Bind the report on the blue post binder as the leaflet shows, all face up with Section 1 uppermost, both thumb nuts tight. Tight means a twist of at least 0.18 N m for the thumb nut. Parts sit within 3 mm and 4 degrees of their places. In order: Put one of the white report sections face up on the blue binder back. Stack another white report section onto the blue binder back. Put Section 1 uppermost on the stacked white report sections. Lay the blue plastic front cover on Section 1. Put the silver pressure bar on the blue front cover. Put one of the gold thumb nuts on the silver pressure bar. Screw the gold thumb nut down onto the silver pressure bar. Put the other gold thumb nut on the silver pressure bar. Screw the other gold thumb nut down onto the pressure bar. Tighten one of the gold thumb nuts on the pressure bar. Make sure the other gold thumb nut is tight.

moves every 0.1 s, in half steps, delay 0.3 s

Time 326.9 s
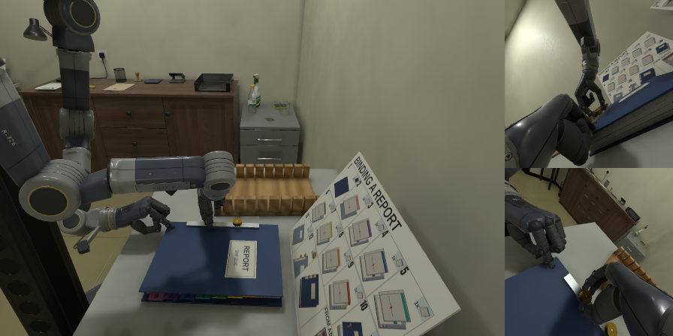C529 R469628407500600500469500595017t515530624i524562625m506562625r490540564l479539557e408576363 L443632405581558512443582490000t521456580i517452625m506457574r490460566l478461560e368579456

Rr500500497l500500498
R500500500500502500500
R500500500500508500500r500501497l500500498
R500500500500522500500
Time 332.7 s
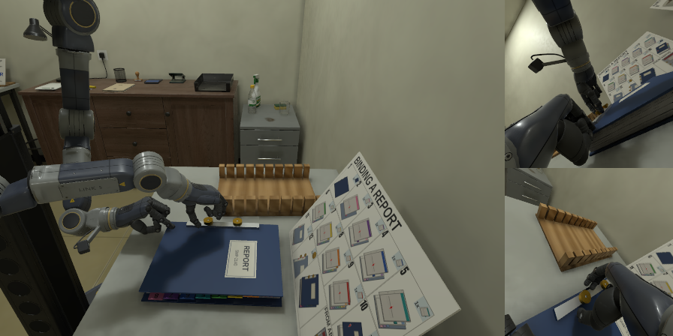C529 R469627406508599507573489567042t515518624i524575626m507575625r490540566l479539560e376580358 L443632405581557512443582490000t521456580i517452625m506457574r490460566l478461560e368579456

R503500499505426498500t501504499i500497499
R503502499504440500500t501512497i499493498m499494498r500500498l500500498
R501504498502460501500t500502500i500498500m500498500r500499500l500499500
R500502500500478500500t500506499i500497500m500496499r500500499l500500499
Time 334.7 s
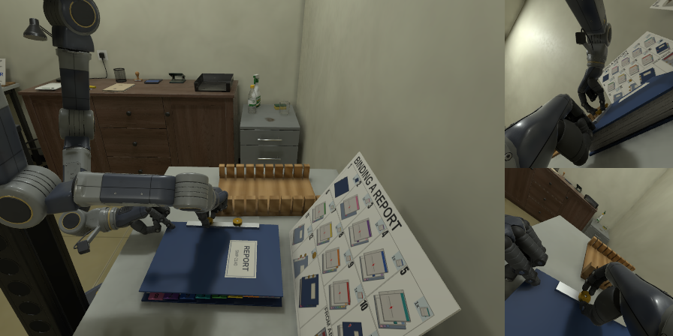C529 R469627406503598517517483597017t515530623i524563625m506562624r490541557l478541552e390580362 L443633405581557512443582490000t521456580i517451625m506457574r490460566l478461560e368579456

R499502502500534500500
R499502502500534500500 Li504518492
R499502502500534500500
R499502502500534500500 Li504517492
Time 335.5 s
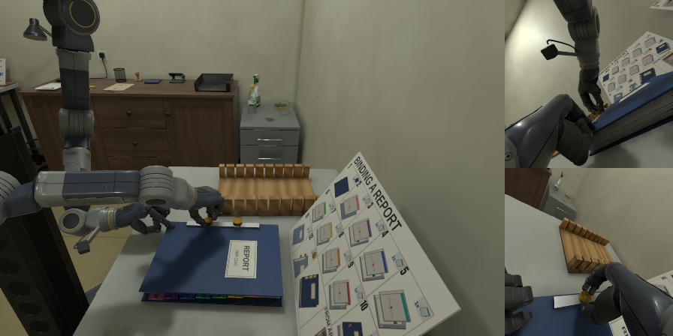C529 R469627406511598513564482575017t514530623i524563625m506562624r490542556l478541551e374580358 L443632405581557512443582490000t521456580i517452625m506457574r490460566l478461560e368579456

Li504518492
hold
hold
R500502500500510500500 Li504517492
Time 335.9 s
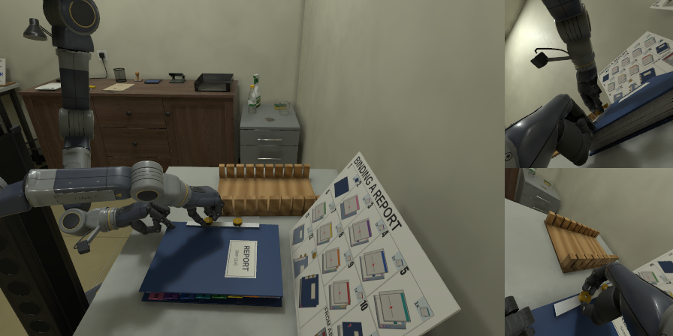C529 R469627406513598512573482566017t513530623i524563625m506562624r490542556l478542551e372579357 L443632405581557512443582490000t521456580i517452625m506457574r490460566l478461560e368579455

R499504502499522502500 Li503516493
R501504503499526502500 Li504517492
R499502502500528500500
R499502502500530500500t507525490m500489495
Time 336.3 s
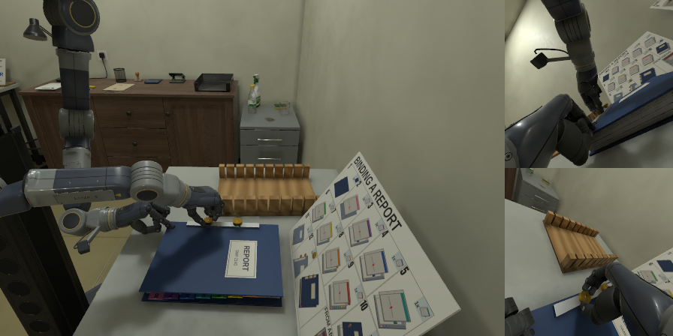C529 R469627406514598512575482564017t514530623i524563625m506562624r490543556l478541551e371579357 L443632405581557512443582490000t521456580i517453624m506457574r490460566l478461560e368579456

R501504503500530500500
R501504503500528500500
R501502503499524502500
R501502503499514502500
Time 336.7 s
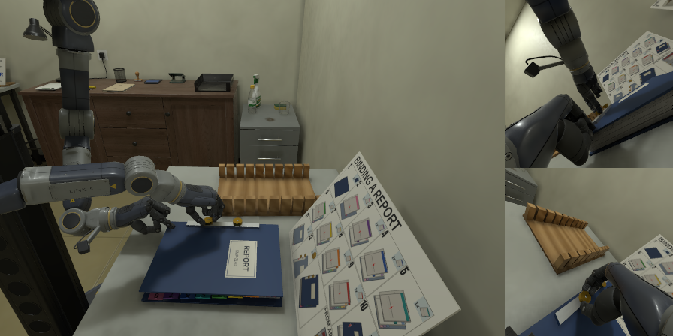C529 R469627406516598508588482544017t514530623i524563625m506562624r490543556l478541551e369579355 L443632405581557512443582490000t521456580i517452625m506457574r490460566l478461560e368579456

R502504501500506500500
Rt509525490
hold
R501504503499502502500
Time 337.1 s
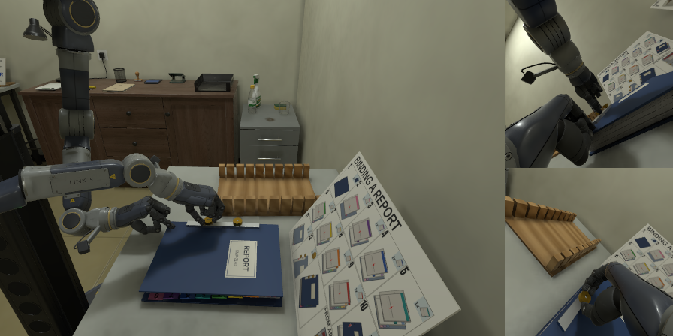C529 R469627406517598506593482531017t513530623i524563625m507562624r490543556l478541551e369579355 L443632405581557512443582490000t521456580i517452625m506457574r490460566l478461560e368579456

R501504503499510502500
R501504503499520502500t510525490i497487496m499490496
R501504503499528502500
R501504503499532502500
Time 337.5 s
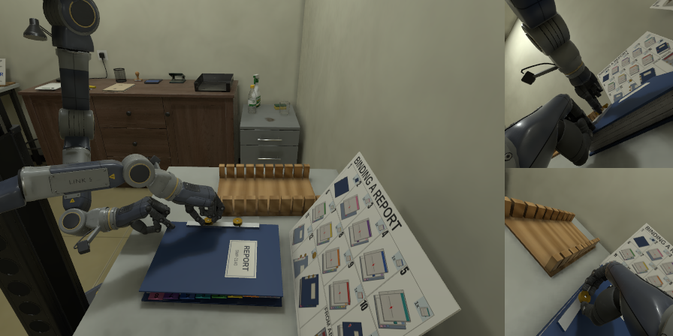C529 R469627406517598505594482529016t513530623i524563625m507562624r490543556l478541551e369579355 L443632405581557512443582490000t521456580i517452625m506457574r490460566l478461560e368579456

R500504504499530502500t512526490
R501504503499526502500
R501504503499516502500
R502506501499506502500
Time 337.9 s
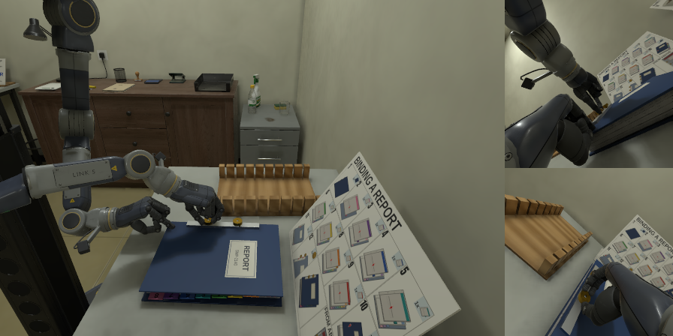C529 R469627406518598502598482512016t511531623i523562625m506561624r490543556l478541551e371579355 L443632405581557512443582490000t521456580i517452625m506457574r490460566l478461560e368579456

hold
hold
Rt504513496i499495498m500495498
Rt499500500i500501500m500499500
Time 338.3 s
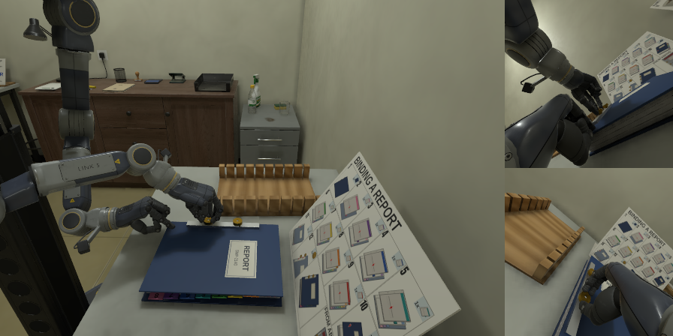C529 R469627407518598500598482501016t516530624i523561625m506562624r490543556l478541551e373580355 L443632405581557512443582490000t521456580i517452625m506457574r490460566l478461560e368579455

Rt500499500i500502500m500502500
R501506498t501498500i500503500m500503500
Rt501497500i500503500m500504500
Rt501493500i500508500m500509500r500499502l500499501
Rt500491501i500512501m500512501r500500504l501498505
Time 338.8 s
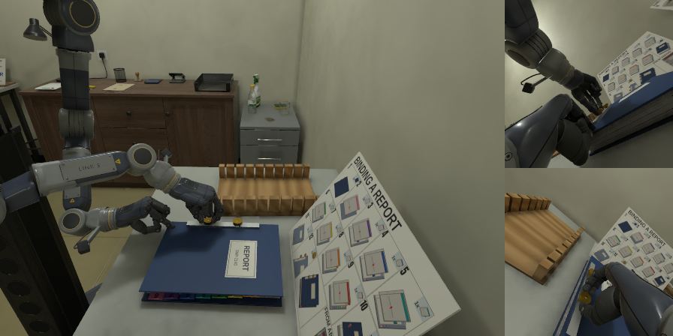C529 R469627407518598500598482500021t515528624i523564625m506564624r490543556l478541551e374580355 L443632405581557512443582490000t521456580i517452625m506457574r490460566l478461560e368579456

Rt499491501i501509501m500508501r500499504l501499504
Rt499492501l501498504
Rt499493500r500497504l500499504
Rt499493500r500498504
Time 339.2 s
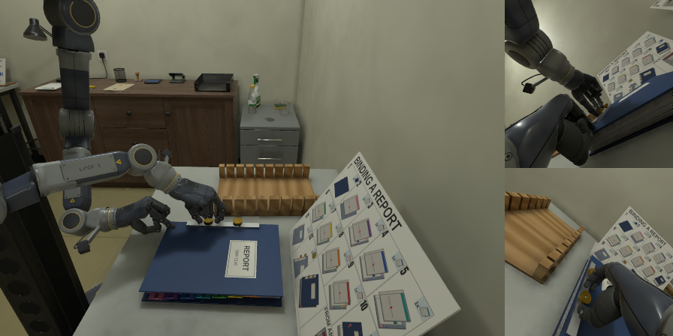C529 R469627407518598500598482500038t516522624i523575625m506575625r490542560l478540554e374580355 L443632405581557512443582490000t521456580i517452625m506457574r490460566l478461560e368579456

R500504500500500500500r500499504l500501503
Rt499495500
Rl501500501
R498502499500494500500t499496501r500500501
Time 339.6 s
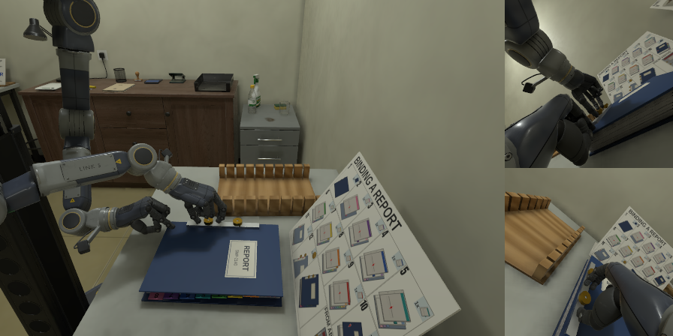C529 R469627407518598500598482500042t515518624i524576626m506575625r490540564l478539558e374580355 L443632405581557512443582490000t521456580i517452625m506457574r490460566l478461560e368579456

R499500497500486500500
R499502497499472502500
R499502497499454502500
R500502496500446500500t499499500
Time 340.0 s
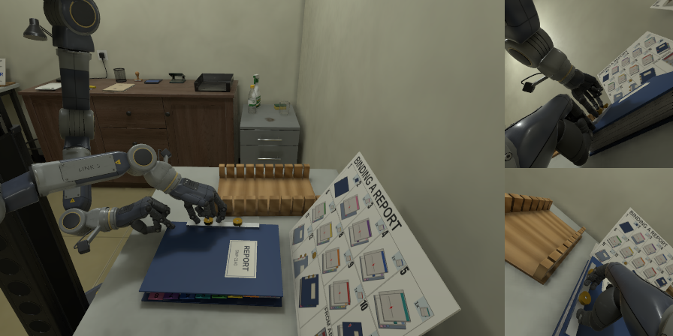C529 R469627407518598501598482503044t515516624i524576626m506575625r490540566l479539560e373580355 L443632405581557512443582490000t521456580i517452625m506457574r490460566l478461560e368579456

R502502496501444498500t499500500
R502502496501444498500
R504500497501444498500t500502500
R505500498500440500500t500503500
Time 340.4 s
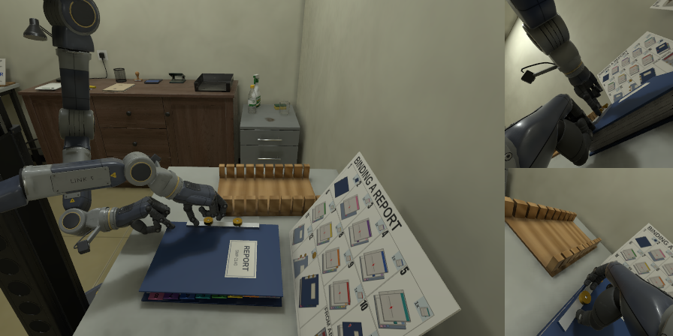C529 R468627407515599506592484536045t515515625i524576626m506575625r490540566l479539560e369579355 L443632405581557512443582490000t521456580i517452625m506457574r490460566l478461560e368579455

R504500500500434500500
R504500500500428500500t500501500
R504500500500418500500
R504500500500412500500t500506500i500494500m500495500
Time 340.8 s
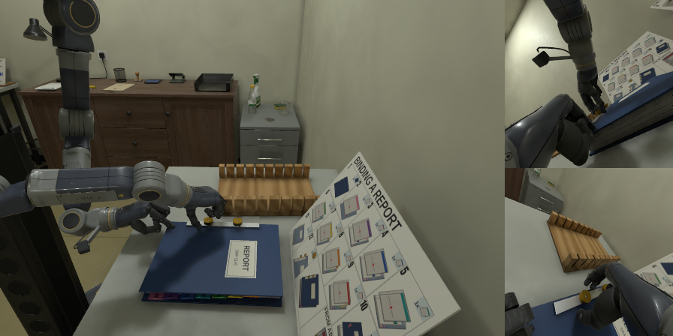C529 R469628406510599513562483577043t515518625i524576626m506575625r490540566l479539560e376580358 L443632405581557512443582490000t521456580i517452625m506457574r490460566l478461560e368579456

R503500499500410500500
R503500499500416500500m500495500
R503502499499430502500t501507498i499496499m500497499r500500499
R500504500499448502500t500501500i500499500m501500500r500501500e570476513
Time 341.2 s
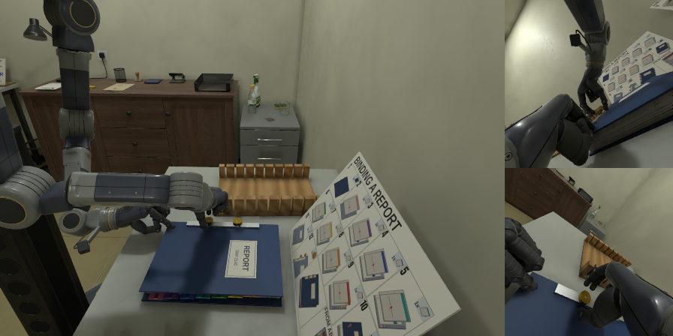C529 R469628407502599517511483598037t515521625i524572626m506573625r490540566l479539560e391580362 L443632405581557512443582490000t521456580i517452625m506457574r490460566l478461560e368579456

R500504500499464502500m501500500
R500502500500480500500t500502500i500496500m500496500
R500502500500492500500t500505500i500495500m500496500
Rt500505500i500495500m500496500
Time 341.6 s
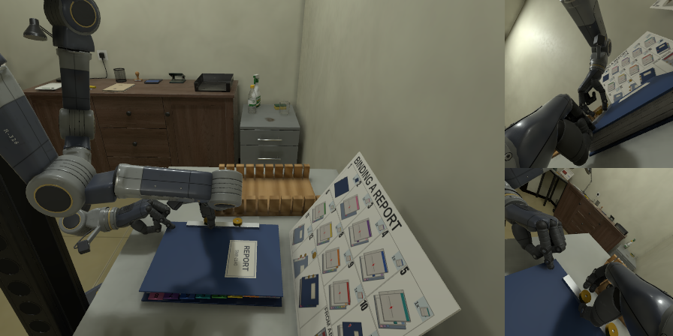C529 R469628407494598517464482592028t515526624i524569625m506570625r490540566l479539560e411575365 L443632405581558512443582490000t521456580i517452625m506457574r490460566l478461560e368579455

R500500500t500499500i500495500m500496500 Li503517492
Ri500499500m500496501
Rm500496500
Rt500506499i499496499m500498499 Li503517492
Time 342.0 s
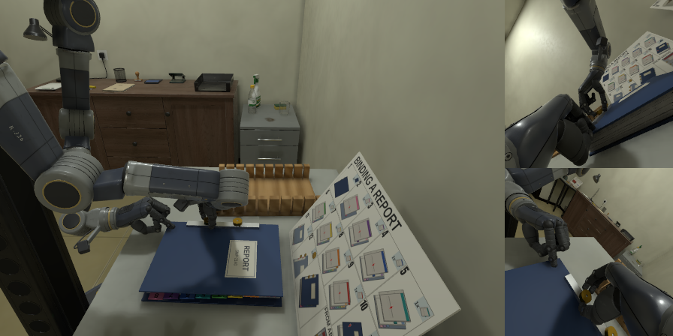C529 R469628407492598516458482589022t515528625i524565626m507565625r490541566l479539560e415574365 L443632405581557512443582490000t521456580i517452625m506457574r490460566l478461560e368579455

Rt501516496i499490497m499494497r500500498l500501498
Rt502521494i498488497m499492496r500500497l501500497
Ri498488496m499491496r500500497l501500497
Ri498488496r500500497l501500497
Rr500500497
Rr500500497l500500498
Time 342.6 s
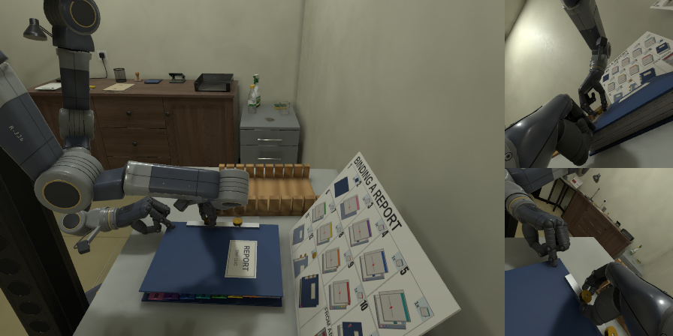C529 R469628407492598516458482589018t514529624i524563626m506562625r490541564l479539557e415574365 L443632405581557512443582490000t521456580i517452625m506457574r490460566l478461560e368579455

hold
Rr500500497l500500498
R500500500500506500500
R498500499500514500500
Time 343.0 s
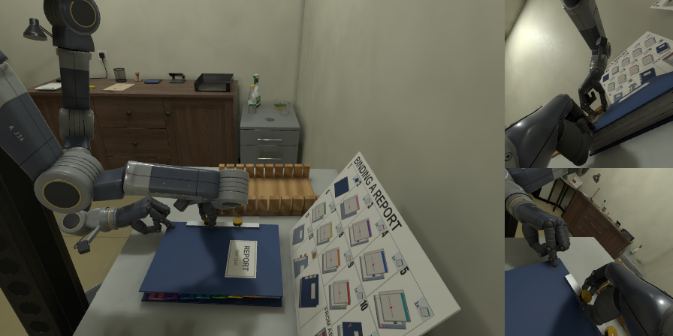C529 R469628407493598516458482589018t514529624i524563626m505562625r490540560l479539554e414574365 L443632405581557512443582490000t521456580i517452625m506457574r490460566l478461560e368579455

R498500499500520500500t503519494r499501498l500501499
R498500499500524500500
R498500499500524500500
R497500501500522500500i497488496r500502499l500501499
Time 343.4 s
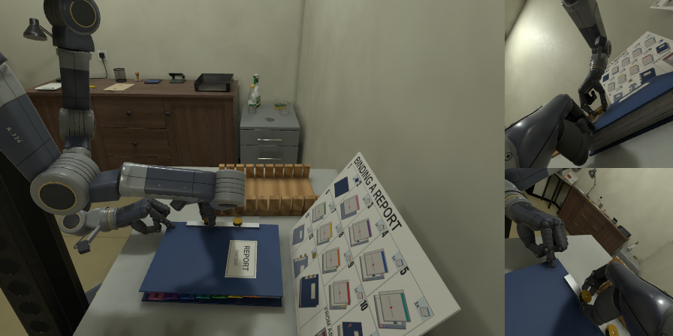C529 R469628407494598516465483592017t514529624i524563626m505561625r491540558l479540553e413574365 L443632405581557512443582490000t521456580i517452625m506457574r490460566l478461560e368579455

R500500500500516500500t506520494i497487496
R500498500500508500500t508523492i497486495m500491496l500501499
Rt509525491i497485495m500489496
R500500500t509527490i497484494m500489495
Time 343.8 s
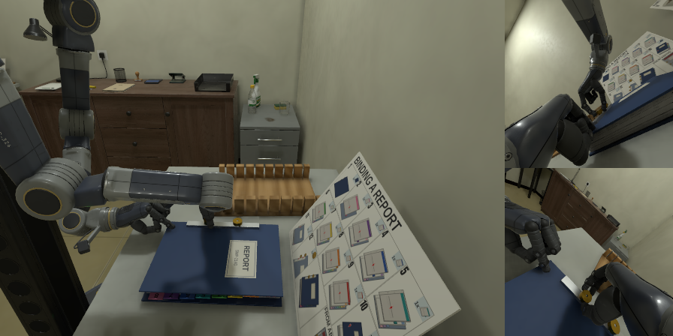C529 R469628407497599517481483597017t511530624i524562625m505561625r490542556l478541551e406577364 L443632405581557512443582490000t521456580i517452625m506457574r490460566l478461560e368579455

hold
R500500500500506500500
R500500500500514500500
R497498501500520500500
R497498501500524500500t511526490i497483494
